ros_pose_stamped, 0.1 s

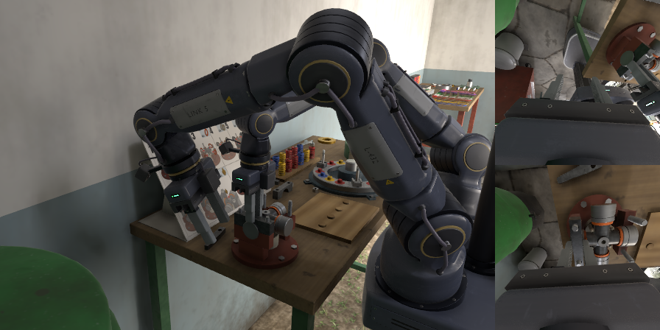R 421 182 970, 0 0 -100, 1 -100 0, 20. L 391 353 1024, -31 -25 -92, 26 -95 17, 54. Base. Camera -25 840 1375, 54 -77 -34, -82 -58 1
right_pose: {position: {x: 0.4210, y: 0.1823, z: 0.9705}, orientation: {x: -1.000, y: -0.005, z: 0.000, w: 0.002}}
right_gripper: {position: 0.0199}
left_pose: {position: {x: 0.3912, y: 0.3529, z: 1.0243}, orientation: {x: 0.972, y: 0.115, z: -0.173, w: 0.110}}
left_gripper: {position: 0.0544}
base: {forward: 0.0000, left: 0.0000, turn_left: 0.000}

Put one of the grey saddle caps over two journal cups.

right_pose: {position: {x: 0.4214, y: 0.1823, z: 0.9699}, orientation: {x: -1.000, y: -0.005, z: 0.000, w: 0.001}}
right_gripper: {position: 0.0319}
left_pose: {position: {x: 0.3914, y: 0.3527, z: 1.0243}, orientation: {x: 0.972, y: 0.115, z: -0.173, w: 0.109}}
base: {forward: 0.0001, left: 0.0001, turn_left: 0.000}
